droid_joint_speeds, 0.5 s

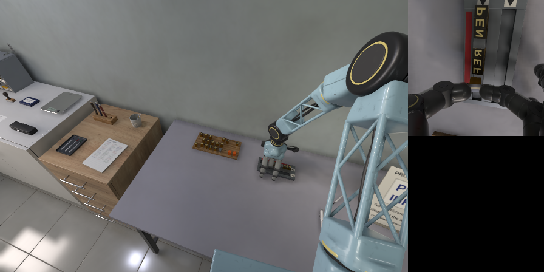R joints 7 44 16 111 -46 22 -130, 716 41 800, 17 -7 -98, -98 7 -18, 10, tips 0 -19 158, 30 95 176, 0 15 160, -30 95 176. Torso joints 494. Camera 18 224 1646, 67 17 -72, 25 -97 0

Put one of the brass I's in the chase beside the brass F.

[0.00, 0.04, 0.00, -0.02, 0.00, 0.02, -0.01, 1.00, 0.000, 0.000, 0.000, 0.000, 0.000, 0.000, 0.000, 0.000, 0.000, 0.000, 0.000, 0.000, 0.000]
